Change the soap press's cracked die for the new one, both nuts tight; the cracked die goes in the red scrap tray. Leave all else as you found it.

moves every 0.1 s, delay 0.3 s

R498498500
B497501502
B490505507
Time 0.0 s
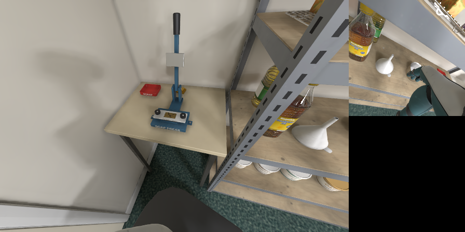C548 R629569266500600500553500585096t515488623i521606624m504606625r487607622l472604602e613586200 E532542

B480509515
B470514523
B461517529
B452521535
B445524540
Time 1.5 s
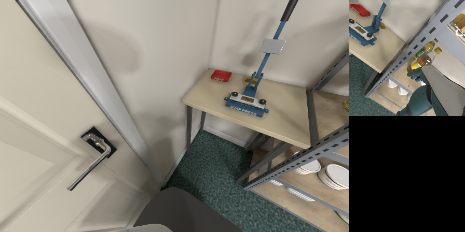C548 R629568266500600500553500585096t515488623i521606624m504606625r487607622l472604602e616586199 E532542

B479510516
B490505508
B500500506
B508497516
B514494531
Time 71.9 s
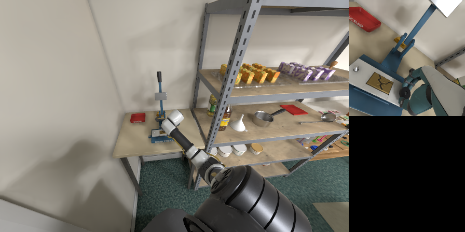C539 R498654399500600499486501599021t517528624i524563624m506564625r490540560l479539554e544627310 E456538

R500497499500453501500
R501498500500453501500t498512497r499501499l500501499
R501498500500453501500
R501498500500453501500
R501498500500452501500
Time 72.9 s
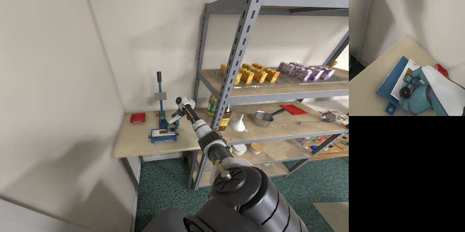C539 R498654399500600500403500476021t516528624i524564624m507565625r490542556l478541551e539606331 E456538

R501497499500539500500t500496500i500504500m500504500
R500498498500545500500t500497500
R499498497500547500500t500499500
R498498498500547501500
R499498498500547501500t500499500i500501500m500501500r500499504l501499502
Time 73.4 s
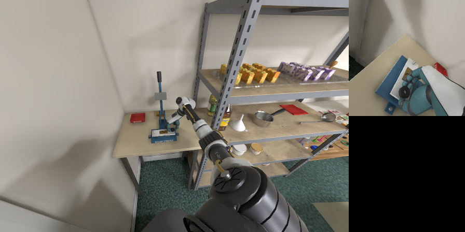C539 R498654399501600500400500492028t515525624i525568625m507568625r490542556l477541551e545609328 E456538

R499498498500546500500i499502500m500502500l501499505
R499499498500548500500i499502501r501497504
R499499499500551500500r500499505
R499499499500555499500m499500500l501500502
R499498500499558499500i500501500r500501503
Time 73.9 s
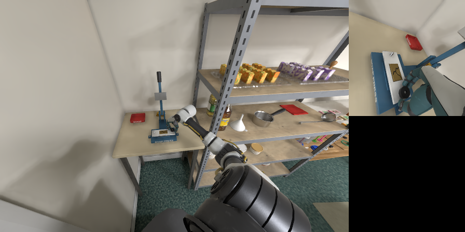C539 R498654399500600499425500566032t515523624i524570625m507571625r490541559l478540554e558616316 E456538

R499499499499558499500r500500502l500500502
R499500499499559499500r500500502l500500502
R499500499499559499500t500504500i500495500m500495500
R499499499499559499500
R499499498499556498500i500495500m500495500
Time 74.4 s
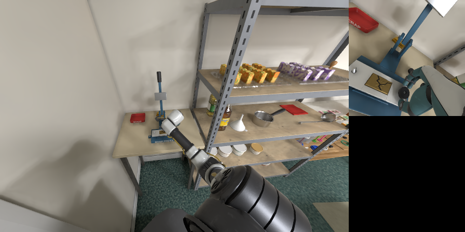C539 R498654399499600500509500600034t515523624i524572625m506572625r490540565l479540558e538629309 E456538

R499498498499548498500t500498500i500495500m500495500
R499498498499531499500i500495500m500495500
R500498498499504500500i500494500m501500500
R500498497499478500500t500502500i500498499m500498499
R500498497500458500500t500509499i499496498m500496498r500500498l501500499
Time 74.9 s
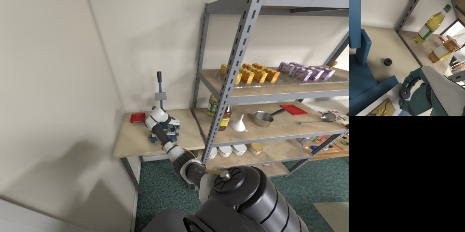C539 R498654399499600500586500551026t515525624i524566626m506566625r490540566l478540559e511622315 E456538

R499498497500447500500t501514497i499493497m500493497r500500497l501500497
R499498498500443500500t501513497r500500497
R499498499500442501500t500513497i499491498m500493498r500500497l501500498
R499498499500441501500t500512497r500500497l500500498
R499498498500441501500r500500497l500500498
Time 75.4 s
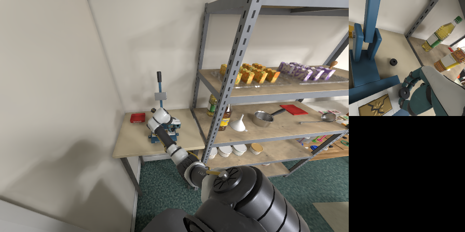C539 R498654399500600499562501579022t516527624i524564625m506564625r490540564l479540558e520627311 E456538

R499498498500442501500i498491497r500500497l500500498
R499498498500444502500
R500498498500448502500t502512497m499493497r500501497l500501498
R500498498500451501500
R500498498499453501500
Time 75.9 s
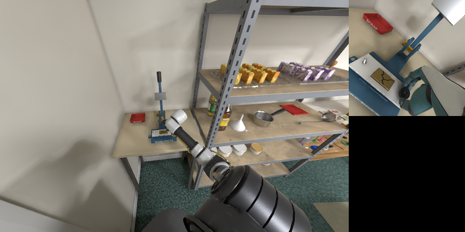C539 R498654399501600500467501594022t515527624i524564626m507563625r490540560l479540554e549624311 E456538

R501498499499454501500t502513497r500501499l500501499
R501498499499454501500
R501498499500453500500
R501498499500453500500m500494498r499501499
R500498499500458501500
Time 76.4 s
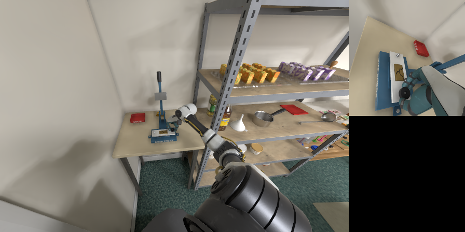C539 R497654399500600500407500537021t515527624i523564625m506563625r490541557l478541552e556612321 E456538

R500498498500466501500
R500498498500480500500
hold
R501498498500498499500t501508498i499494498m500497498r500501499
hold
